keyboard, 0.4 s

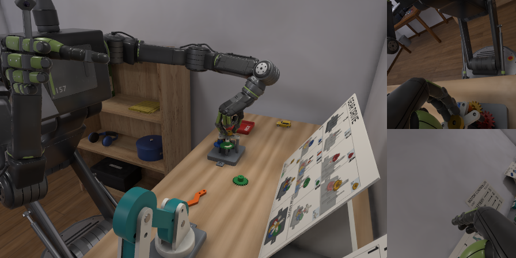R -160 63 367, 96 2 -28, -26 -23 -94, 96, tips 15 -12 123, 21 106 124, 4 106 125, -13 107 122, -28 104 102. L 119 394 818, 0 100 0, 99 0 15, 17, tips 15 -32 123, 24 -64 125, 5 -63 124, -10 -40 63, -21 -39 57. Base. Camera 491, 0 43 90, 100 1 0

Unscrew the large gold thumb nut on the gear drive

L> f1 q14 x15 thumb 0 -3 -2 index -1 3 -1 middle 0 3 -2 ring 0 0 -4 little 0 -1 -2
